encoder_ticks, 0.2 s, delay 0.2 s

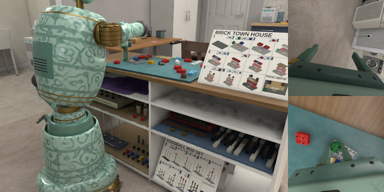R joints 109 -6 -95 61 126 -104 -22, 575 73 819, 0 0 -100, 85 53 0, 31. L joints -14 0 3 62 114 81 17, 18 392 361, -43 63 -64, -4 70 72, 110. Torso joints 162. Base. Camera -659 -1044 1148, 74 57 -36, 61 -79 -1
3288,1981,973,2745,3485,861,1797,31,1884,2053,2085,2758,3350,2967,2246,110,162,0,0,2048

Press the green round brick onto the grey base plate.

3291,1980,971,2746,3484,858,1801,43,1884,2053,2085,2757,3350,2967,2246,110,163,0,0,2048
